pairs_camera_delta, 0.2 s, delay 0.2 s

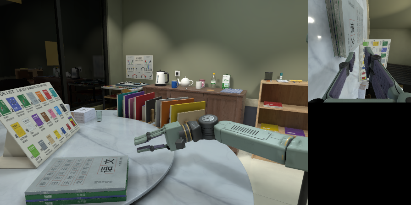R -46 147 675, -97 25 -3, -23 -95 -22, 22. Base. Camera 379, 1 -98 -21

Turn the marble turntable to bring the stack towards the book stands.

position x=+2 y=-29 z=+35 rotation rx=+0.2 ry=+0.4 rz=-1.8 | base forward=+0 left=+0 turn_left=+0.0
